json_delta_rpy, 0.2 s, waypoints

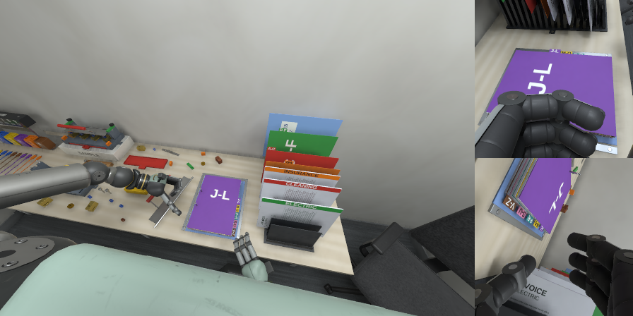R 274 11 119, 85 44 -30, 8 46 88, 34, tips 0 -29 145, 23 23 147, 0 24 147, -23 23 147. L 413 296 186, 23 -78 -58, -97 -16 -17, 55, tips 0 94 133, 23 22 98, 0 22 98, -23 22 98. Base. Head 10 50. Camera 127 16 797, 63 11 -77, 17 -98 0

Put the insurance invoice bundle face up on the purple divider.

{"right": {"position": {"x": -1.8, "y": -51.0, "z": 11.9}, "rotation": {"roll": -5.6, "pitch": -4.2, "yaw": 6.2}, "grip": 0.25, "thumb": {"thumb_x": 0.0, "thumb_y": 3.0, "thumb_z": 0.0}, "index": {"index_x": 0.0, "index_y": 0.4, "index_z": 0.1}, "middle": {"middle_x": 0.0, "middle_y": 0.7, "middle_z": -0.1}, "ring": {"ring_x": 0.0, "ring_y": 0.4, "ring_z": 0.1}}, "left": {"position": {"x": 10.9, "y": -44.5, "z": 10.8}, "rotation": {"roll": -2.8, "pitch": -1.9, "yaw": 2.5}, "thumb": {"thumb_x": 0.0, "thumb_y": -0.3, "thumb_z": 0.4}, "index": {"index_x": 0.0, "index_y": 0.0, "index_z": 0.6}, "middle": {"middle_x": 0.0, "middle_y": 0.0, "middle_z": 0.5}, "ring": {"ring_x": 0.0, "ring_y": 0.0, "ring_z": 0.5}}}
